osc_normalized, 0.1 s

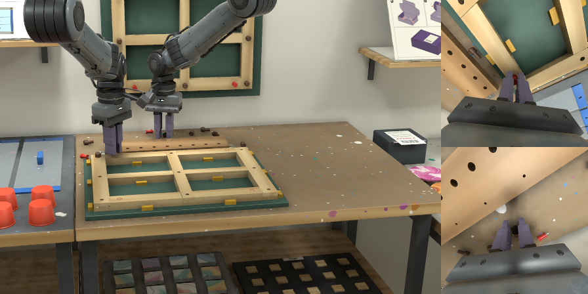R 392 -126 14, 0 0 -100, 63 78 0, 20. L 248 75 50, 0 -1 -100, -50 87 0, 11. Base. Camera -1243 595 608, 83 -46 -33, -48 -88 2

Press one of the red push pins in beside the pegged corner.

[0.000, 0.000, 0.000, 0.000, 0.000, 0.000, 0.93, 0.000, 0.000, 0.000, 0.000, 0.000, 0.000, 1.00, 0.000, 0.000, 0.000]
